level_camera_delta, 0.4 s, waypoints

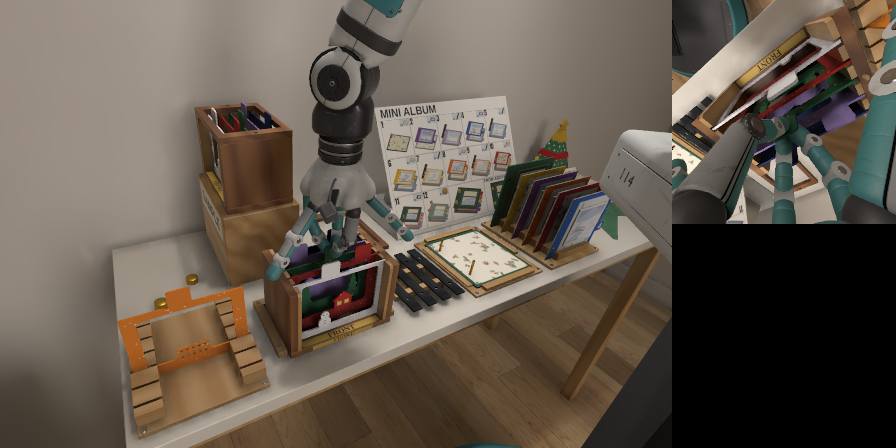R 14 342 491, -1 100 1, -48 -1 88, 2, tips 0 -5 145, 113 -37 129, 7 9 146, -7 9 146, -113 -37 129. Camera 486, 3 52 85, 100 -5 0

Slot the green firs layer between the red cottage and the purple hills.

R500499500500500500503t500499500i500500500m500501500r500501500l500500500
